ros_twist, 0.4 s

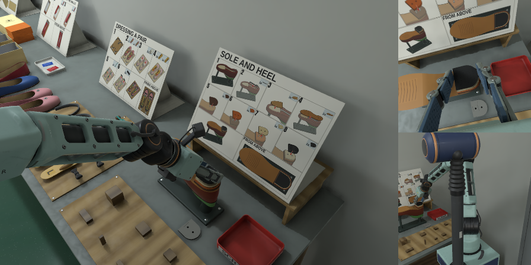R 634 53 193, 63 5 -77, 12 -99 3, 51. Base. Camera 301 -372 797, 44 61 -66, 81 -59 -1

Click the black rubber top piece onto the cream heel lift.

twist: {linear: {x: 0.000, y: -0.001, z: -0.021}, angular: {x: 0.00, y: 0.00, z: 0.00}}
gripper: {position: 0.042}
cmd_vel: {linear: {x: 0.000, y: 0.000}, angular: {z: 0.000}}
